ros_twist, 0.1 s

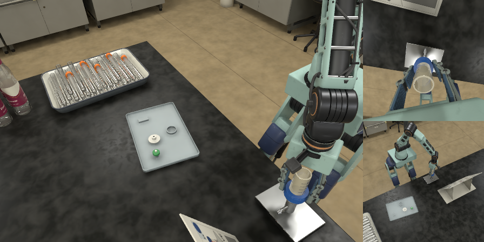R 373 198 122, 0 0 -100, 39 -92 0, 57. Base. Camera 812 403 763, -35 -63 -69, -85 53 -5

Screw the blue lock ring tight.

twist: {linear: {x: 0.000, y: 0.000, z: 0.000}, angular: {x: 0.00, y: 0.00, z: -1.98}}
gripper: {position: 0.047}
cmd_vel: {linear: {x: 0.000, y: 0.000}, angular: {z: 0.00}}
